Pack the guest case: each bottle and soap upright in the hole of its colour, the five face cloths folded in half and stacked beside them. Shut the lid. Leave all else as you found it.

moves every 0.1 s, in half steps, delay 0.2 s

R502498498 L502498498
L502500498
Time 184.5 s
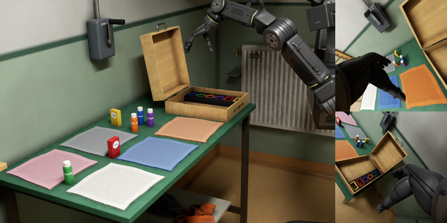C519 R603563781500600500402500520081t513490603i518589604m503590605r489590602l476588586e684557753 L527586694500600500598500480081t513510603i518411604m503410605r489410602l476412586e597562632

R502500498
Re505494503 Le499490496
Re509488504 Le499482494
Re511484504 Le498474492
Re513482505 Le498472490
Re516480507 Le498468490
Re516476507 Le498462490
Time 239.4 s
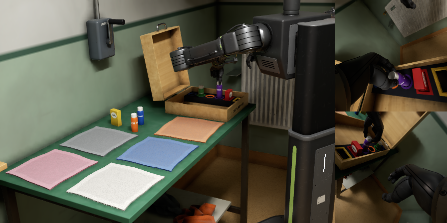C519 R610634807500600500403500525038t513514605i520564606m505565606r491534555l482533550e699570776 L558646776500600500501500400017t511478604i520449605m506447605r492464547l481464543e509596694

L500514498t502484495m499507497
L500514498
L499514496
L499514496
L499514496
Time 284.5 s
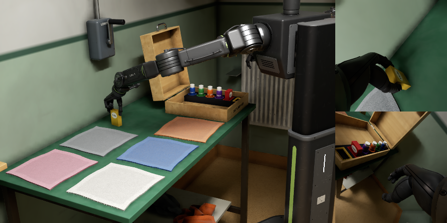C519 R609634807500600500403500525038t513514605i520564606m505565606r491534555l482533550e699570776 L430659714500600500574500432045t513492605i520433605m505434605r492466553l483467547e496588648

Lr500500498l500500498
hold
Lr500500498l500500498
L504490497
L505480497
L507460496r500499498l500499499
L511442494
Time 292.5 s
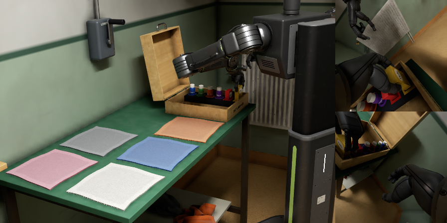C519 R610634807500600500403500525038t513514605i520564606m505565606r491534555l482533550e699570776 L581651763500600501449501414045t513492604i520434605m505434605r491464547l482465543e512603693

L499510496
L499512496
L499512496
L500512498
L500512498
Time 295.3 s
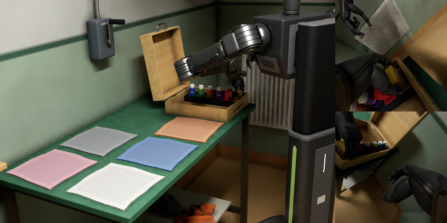C519 R610634807500600500403500525038t513514605i520564606m505565606r491534555l482533550e699570776 L581657763500600501449501414059t513497605i520426605m505425605r491466552l482467546e514606692

L499492496r500500501
L499482496
L500462498l500500501
L497444496500502500500
L480428490500504500500
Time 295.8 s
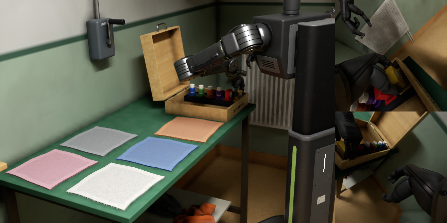C519 R610634807500600500403500525038t513514605i520564606m505565606r491534555l482533550e699570776 L581656763500600501449501414058t513496605i520426605m505425605r491466555l482468549e513605693

R499498496 L457424480500506500500t500501500i500499500m500499500
R496498491500498500500 L428442467500510500500
R490498482500494500500 L408464457498514500500i500498500m500498500
R481498465500488500500 L395482454498516500500t500501500m500499500e447454421
R471498449500480500500 L390490451498516500500t500502500m500499500e452456414
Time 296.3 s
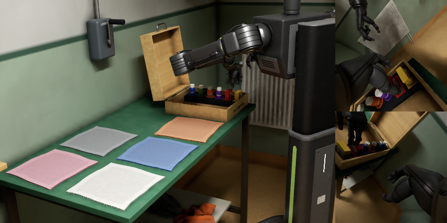C519 R610634806500600500403500525038t513514605i520564606m505565606r491534555l482533550e699570776 L573643760499600501445501416059t513497605i520425605m505425605r491466555l482468550e505597686

R461498428500472500500 L388494451500516500500e460460412
R452498412500464500500 L388496451500516500500i500499500m500499500
R445498401500462500500 L388496451500516500500
R442498395500460500500 L389494453500516500500t500501500i500498500m500498500
R440500392500458500500 L391494453498516500500
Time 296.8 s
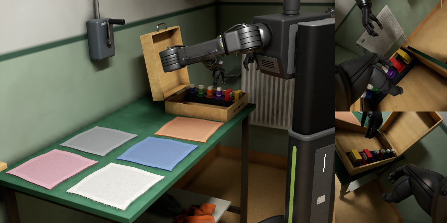C519 R601634792500600500400500505038t513514605i520564606m505565606r491534555l482533550e695570779 L548641750499600501435500424063t513498605i520423605m505423605r491466555l482468550e497589668

R437500390500458500500t500499500i500501500m500501500e434498527 L393494454498516500500t500501500
R434502387500460500500e422496528 L404496458498516500500
R433502387500462500500t500498500i500502500m500502500 L420496465500514500500
R430504385498462500500t500498500 L444498473
R426506386498464502500t500498500i500502500 L464498481500506500500
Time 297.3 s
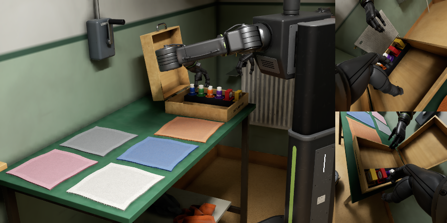C519 R589634772500600501402500479039t513514605i520565606m505565606r491534555l482533550e681570784 L529640742500600500428500431065t513499605i520422605m505422605r491466555l482468550e495585655

R424508387498468502500t500497500i500503500m500503500 L482498489
R425508389500472502500t500498500i500502500m500502500e381512505 L493498495
R423508391500474500500t500495500i500504500m500504500e375508498
R421510391498476500500t500498500i500502500m500502500e374508491
R419512392498476500500t500494500i500505500m500505500e372514481
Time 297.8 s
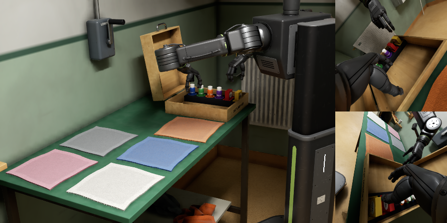C519 R574636749500600500410500456045t512511605i520568606m505568606r491534555l482533550e658572786 L522640739500600500425500434065t513499605i520422605m505422605r491466555l482468550e495584652

R420510394500478502500t500498500i500502500m500502500
R420510394500478502500t500494500i500506500m500506500
R422510395500478502500t500497500i500503500m500503500
R432510405498480502500t500495500i500505500m500505500
R444508422498484502500t500496500
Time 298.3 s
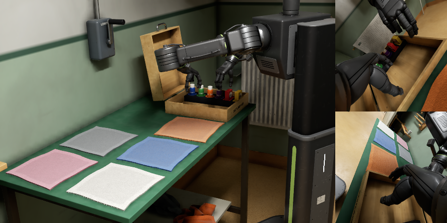C519 R555639725501600500420501440059t512504605i520575606m505575606r491534555l482533550e632576780 L522640739500600500425500434065t513499605i520422605m505422605r491466555l482468550e495585652

R460506445500488502500i500503500
R475502464
R488500480500496502500
hold
hold
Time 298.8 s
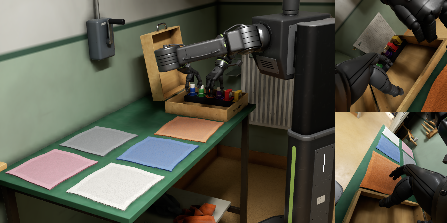C519 R546640713500600500425500434066t512500605i520578606m506578606r491534555l482533550e620578774 L522640738500600500425500434065t513499605i520422605m505422605r491466555l482468550e495585653

hold
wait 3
R505500503 L504498501
R507500503
hold
hold
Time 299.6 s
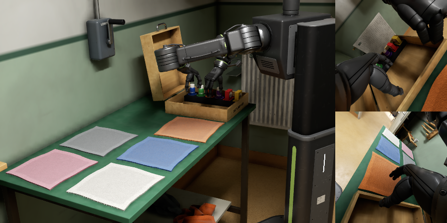C519 R546640713500600500425500434066t512500605i520579606m506578606r491534555l482533550e620579774 L522640739500600500425500434065t513499605i520422605m505422605r491466555l482468550e495585653

hold
hold
B500501507
B501503522
B501505540
L499500496 B502507554
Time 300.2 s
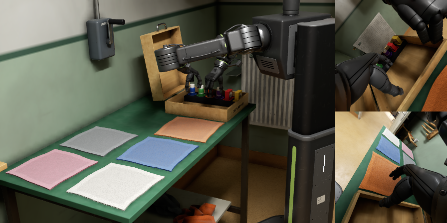C519 R545640711499600500427499432066t512500605i520579606m506578606r491534555l482533550e616579774 L520640736500600500427500432065t513499605i520422605m505422605r491466555l482468550e495585649

B502509562
B502510564
B502509561
B502507553
B501505539
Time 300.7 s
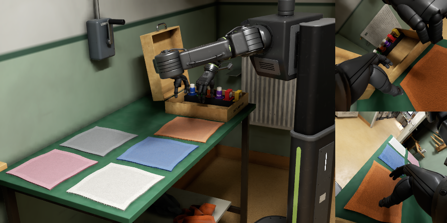C519 R533640692500600500442500418066t512500605i520579606m506578606r491534555l482533550e589579767 L504641712500600500442500418065t513499605i520422605m505422605r491466555l482468550e498585619

B500503521
hold
hold
hold
hold
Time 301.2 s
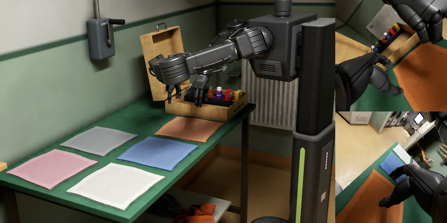C519 R529640683500600500451500413066t512500605i520579606m506578606r491534555l482533550e580579764 L499640699500600500450500413065t513499605i520422605m505422605r491466555l482468550e501585609

hold
R502504500 L502504500
R504510501 L504510501
R504522501 L504522501
R504536501 L504534501
